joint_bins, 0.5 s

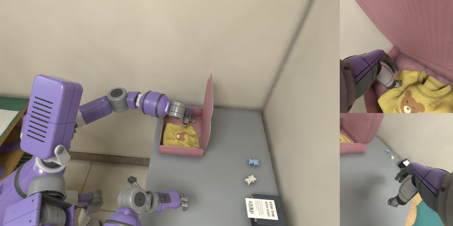R joints 149 69 -93 130 67 -77 64, 517 -223 129, 14 0 -99, 99 -1 14, 62, tips 15 8 124, 21 86 125, 4 85 125, -13 86 121. L joints 130 22 -86 61 53 -92 84, 720 192 61, 0 -1 -100, -68 -74 1, 30, tips 15 -25 124, 21 -69 125, 4 -69 125, -13 -70 121. Torso joints 243. Base. Camera 416 -528 1002, 19 64 -74, 96 -27 1

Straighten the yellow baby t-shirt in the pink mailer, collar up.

127 140 130 131 130 131 118 166 128 128 128 128 128 128 128 128 128 128 128 128 118 121 127 118 122 130 141 80 128 128 128 128 128 128 128 128 128 128 128 128 128 128 128 128
